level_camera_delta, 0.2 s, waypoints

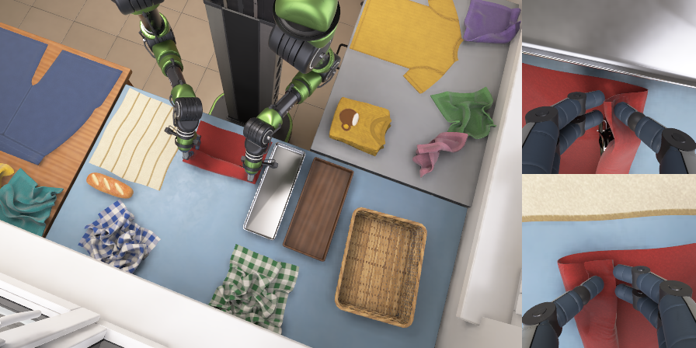R -250 1233 391, 0 100 0, 35 0 94, 10, tips 0 -14 145, 12 13 147, -12 13 147. L -16 1230 309, 0 100 0, -25 0 -97, 10, tips 0 14 145, 12 -13 146, -12 -13 146. Base. Camera 1268, 1 97 23, 100 -1 0

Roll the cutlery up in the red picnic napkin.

R501499504500500500508t500494500i500506500m500506500 L501499504500500500509t500506500i500494500m500494501 B500500500
